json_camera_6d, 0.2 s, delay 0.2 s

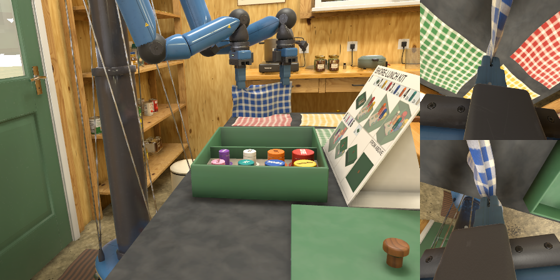R 111 -197 1270, 5 96 27, 30 24 -92, 2. L 281 -219 1322, 4 96 27, -31 -24 92, 2. Base. Camera 357, -5 -96 -27
{"right": {"position": [0.111, -0.197, 1.270], "rotation": [0.953, -0.128, 0.276, 0.299, 0.242, -0.923], "gripper": 0.002}, "left": {"position": [0.281, -0.219, 1.322], "rotation": [-0.951, 0.120, -0.284, -0.305, -0.244, 0.920], "gripper": 0.002}, "base": [0.000, 0.000, 0.000]}

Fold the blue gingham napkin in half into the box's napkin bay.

{"right": {"position": [0.110, -0.196, 1.270], "rotation": [0.951, -0.125, 0.281, 0.304, 0.242, -0.921], "gripper": 0.003}, "left": {"position": [0.282, -0.220, 1.321], "rotation": [-0.951, 0.128, -0.281, -0.305, -0.243, 0.921], "gripper": 0.003}, "base": [0.010, 0.005, -0.104]}
